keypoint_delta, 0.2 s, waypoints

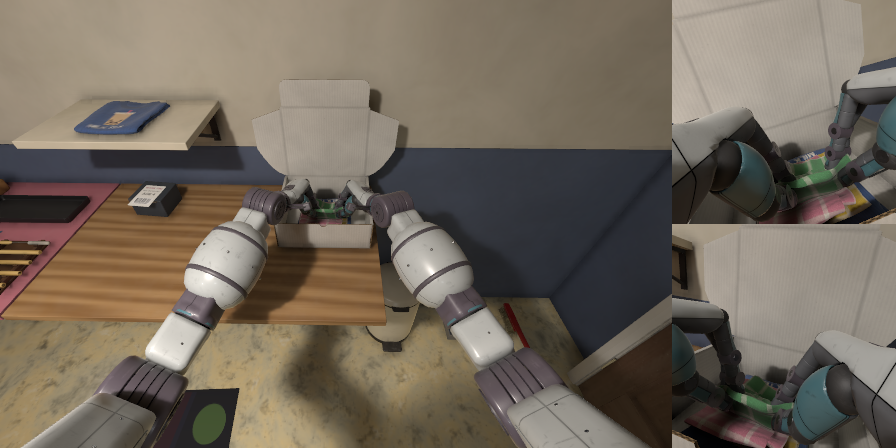R 13 630 741, -47 84 26, -3 -31 95, 0, tips 21 45 154, 30 63 155, 6 63 154. L -72 629 743, 36 89 28, -2 31 -95, 0, tips 21 -44 154, 29 -64 155, 6 -64 154. Base. Head 0 43. Camera 1505, 0 68 73, 100 0 0

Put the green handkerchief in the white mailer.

R500498495501502493501499502t502519494i499488495m500495497 L500498495499500498499501498t501482495i500512495m501504498 B500500500 E499500
